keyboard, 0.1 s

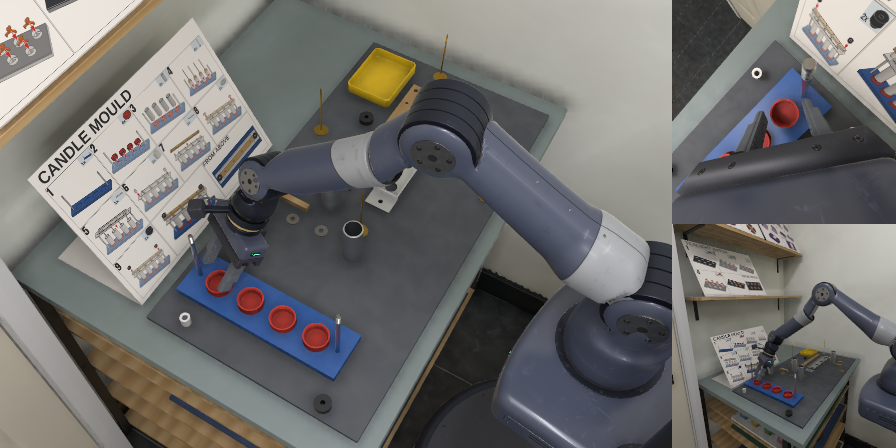R -190 1100 641, -42 87 -24, -49 0 87, 53. Base. Camera 1166, 1 83 56, 100 -1 0

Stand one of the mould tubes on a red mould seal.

> d5 r12 w15 i2 l2 x1
